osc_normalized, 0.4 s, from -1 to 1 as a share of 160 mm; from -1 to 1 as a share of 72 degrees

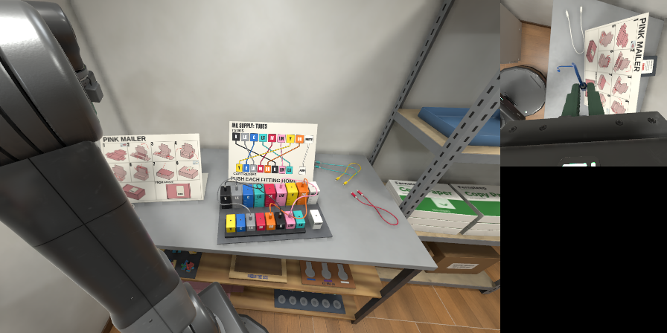R 549 -12 444, 29 6 -95, 85 -47 23, 11. Base. Head -38 39. Camera -101 -52 681, 62 -48 -62, -61 -79 0

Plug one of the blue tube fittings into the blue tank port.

[-0.393, -0.508, -0.062, -0.035, 0.052, 0.218, 1.00, 0.000, 0.000, 0.000, 0.000, 0.000]
